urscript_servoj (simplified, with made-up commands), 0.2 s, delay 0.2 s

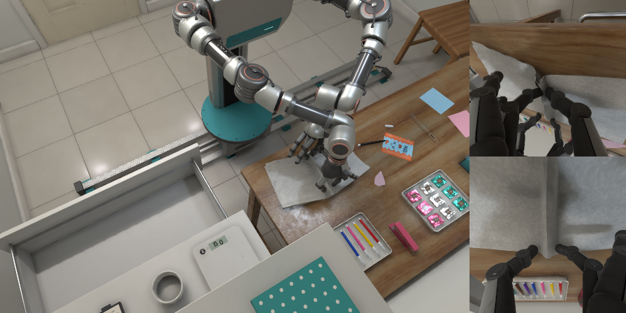R joints 89 -4 -101 36 88 -75 -48, 802 -72 779, 21 -4 -98, 0 100 -4, 27, tips 0 -25 143, 23 102 130, 0 20 144, -23 101 131. L joints 102 10 -121 74 -79 37 149, 661 -57 779, 36 -36 -86, 12 93 -33, 0, tips 0 4 145, 23 -78 145, 0 -13 147, -23 -77 145. Torso joints 528. Base. Camera 1056 -612 1857, -43 24 -87, 48 88 1
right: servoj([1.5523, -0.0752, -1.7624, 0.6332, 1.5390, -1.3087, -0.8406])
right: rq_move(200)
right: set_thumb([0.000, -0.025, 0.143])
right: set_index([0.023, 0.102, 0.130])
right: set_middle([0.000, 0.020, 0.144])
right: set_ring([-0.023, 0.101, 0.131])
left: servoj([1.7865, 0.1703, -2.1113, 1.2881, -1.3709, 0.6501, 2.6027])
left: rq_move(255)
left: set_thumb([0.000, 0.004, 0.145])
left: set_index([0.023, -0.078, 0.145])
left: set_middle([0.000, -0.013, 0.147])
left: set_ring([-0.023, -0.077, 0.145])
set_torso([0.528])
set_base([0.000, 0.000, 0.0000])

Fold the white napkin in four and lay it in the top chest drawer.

right: servoj([1.5337, -0.0800, -1.7632, 0.6215, 1.5293, -1.2946, -0.8441])
right: rq_move(170)
right: set_thumb([0.000, -0.031, 0.145])
right: set_index([0.023, 0.102, 0.129])
right: set_middle([0.000, 0.029, 0.146])
right: set_ring([-0.023, 0.103, 0.128])
left: servoj([1.7856, 0.1706, -2.1106, 1.2872, -1.3697, 0.6501, 2.6009])
left: rq_move(254)
left: set_thumb([0.000, -0.031, 0.118])
left: set_index([0.023, -0.079, 0.145])
left: set_middle([0.000, 0.037, 0.106])
left: set_ring([-0.023, -0.078, 0.145])
set_base([0.000, 0.000, 0.0002])
